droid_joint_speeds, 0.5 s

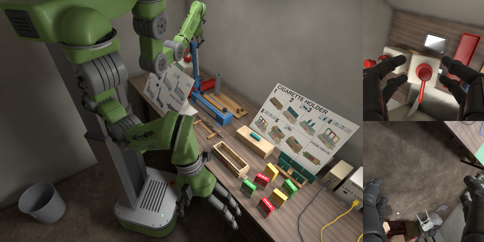R joints 30 -35 89 79 127 139 106, 439 -405 360, 37 -21 -90, 91 -12 40, 126, tips 18 -74 147, 18 74 147, -18 74 147, -18 -74 147. L joints 74 -4 78 49 121 127 -152, 166 715 330, -14 39 -91, 87 -40 -30, 56, tips 19 36 146, 18 -36 147, -18 -36 147, -18 36 147. Torso joints 824. Base. Camera 434 -630 898, -19 70 -69, 97 25 -1

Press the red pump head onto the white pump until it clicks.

[0.00, 0.00, 0.00, 0.00, 0.00, 0.00, 0.00, 0.00, 0.000, 0.000, 0.000, 0.000, 0.000, 0.000, 0.000, 0.000, 0.000, 0.000, 0.000, 0.000, 0.02, -0.05, -0.12, 0.08, 0.10, -0.15, 0.10, 0.65, 0.000, -0.009, 0.000, 0.000, 0.013, -0.001, 0.000, 0.012, 0.000, 0.000, -0.012, 0.000, 0.000, 0.000, 0.000, 0.000]
